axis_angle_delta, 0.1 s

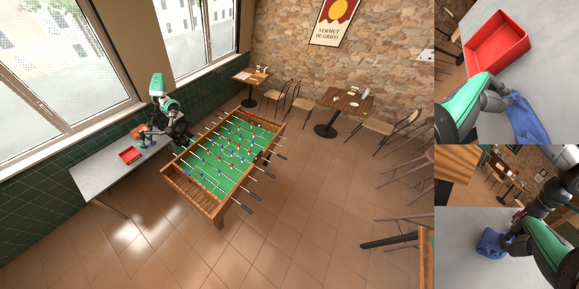R 457 145 46, 22 19 -96, 71 64 29, 0, tips 16 40 125, 19 53 126, 6 45 63, -10 43 56, -22 42 51. L 566 168 31, -22 -3 -98, -97 -14 22, 0, tips 16 -40 125, 22 -55 127, 3 -49 126, -13 -47 122, -27 -49 110. Base. Camera 635 1816 1436, -41 -53 -74, -74 67 -6

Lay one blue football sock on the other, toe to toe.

right position: 0.3 -0.2 -0.5; rotation: 0.81 -0.58 0.04 0.8; thumb: 0.0 1.7 -0.6; index: 0.1 -1.7 -0.7; middle: 0.0 0.0 0.0; ring: 0.0 0.0 0.0; little: 0.0 0.0 0.0
left thumb: 0.5 -4.2 -2.5; index: -0.3 2.8 -1.4; middle: 0.3 1.3 -0.8; ring: 0.0 -0.1 0.0; little: -0.1 -0.1 0.0
base: 0.0 0.0 0.0
